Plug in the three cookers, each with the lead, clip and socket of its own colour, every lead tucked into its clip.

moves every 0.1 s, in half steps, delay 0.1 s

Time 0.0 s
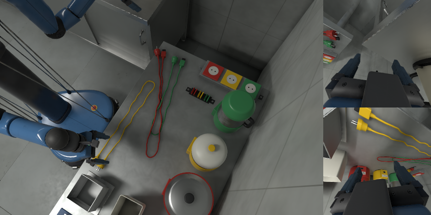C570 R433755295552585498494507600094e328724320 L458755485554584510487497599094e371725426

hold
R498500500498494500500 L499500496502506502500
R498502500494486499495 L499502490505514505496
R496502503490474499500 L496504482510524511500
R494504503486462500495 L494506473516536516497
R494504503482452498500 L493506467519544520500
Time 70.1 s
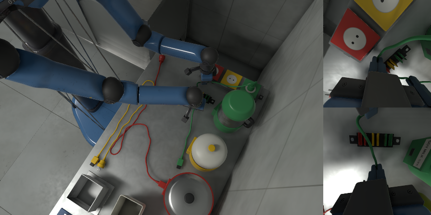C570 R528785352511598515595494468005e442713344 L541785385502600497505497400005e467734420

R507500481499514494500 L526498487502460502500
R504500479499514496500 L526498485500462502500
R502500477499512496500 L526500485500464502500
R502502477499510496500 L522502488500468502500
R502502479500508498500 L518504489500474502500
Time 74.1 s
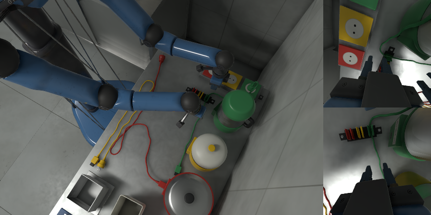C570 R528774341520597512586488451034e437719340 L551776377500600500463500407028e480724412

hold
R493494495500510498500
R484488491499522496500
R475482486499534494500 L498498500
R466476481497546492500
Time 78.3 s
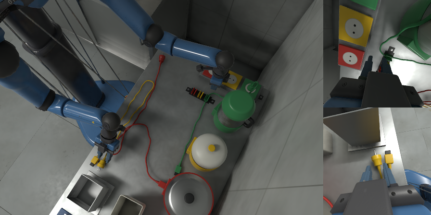C570 R421787289473580447411500546034e363745349 L551776376500600500463500407028e480724412

R491526483
R495518493
R495518497502498500476
hold
hold
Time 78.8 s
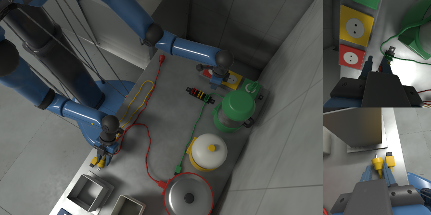C570 R421789287472579445410499544034e363745349 L551776377500600500463500407028e480724412

hold
hold
hold
R500498498
R500482500
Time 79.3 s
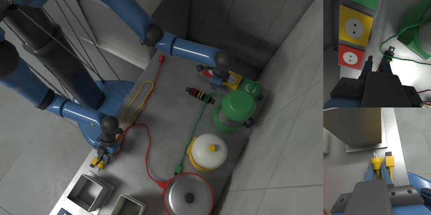C570 R420790287473579446410500544023e362745349 L551776377500600500463500407028e480724412

R500464502
R501450504
R503452504
R500472502
R500492500
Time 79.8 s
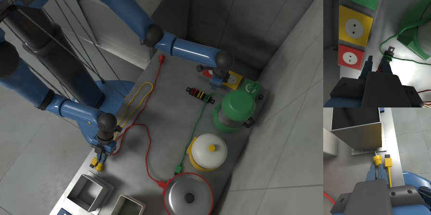C570 R420780288474580446410500544010e363745349 L551776377500600500463500407028e480724412

hold
R500500500500500500524
hold
hold
hold
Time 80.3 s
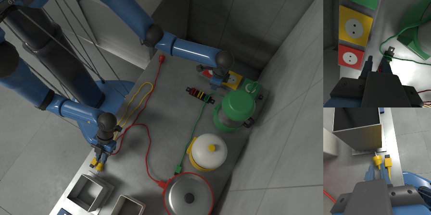C570 R420780288473580446410500544033e363745349 L551776376500600500463500407028e480724412

hold
hold
R498508502508496497495
R499514504515490493500
R499520506519488491500
R499524506521486490495
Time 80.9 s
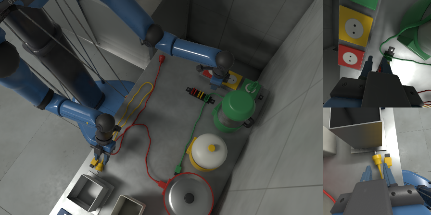C570 R420781288477583450409500541029e362745350 L551776376500600500463500407028e480724412

R499528504517488493500
R498532500510494496495
R498534498
R497530496502500500500
R500518498
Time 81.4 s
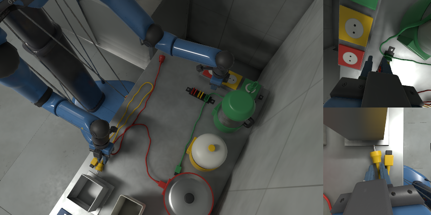C570 R420790289485590459406500534019e360744352 L551776376500600500463500407028e480724412

hold
hold
R500500500500500498495
hold
hold
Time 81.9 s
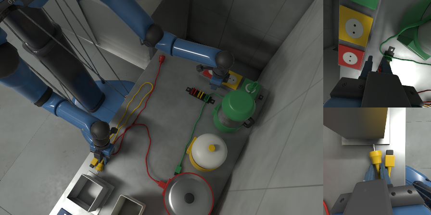C570 R420792288486590459406500534019e359744353 L551776376500600500463500407028e480724412

hold
hold
R500498500500500502495
hold
R500500500500500500497
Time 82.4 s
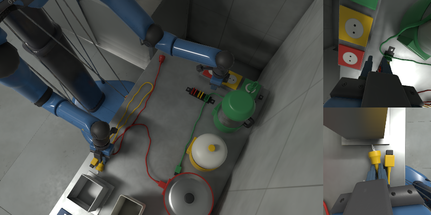C570 R420792288485590460406500534010e360744352 L551776376500600500463500407028e480724412

hold
hold
R500496500
R500482500
R500466500
R500456502
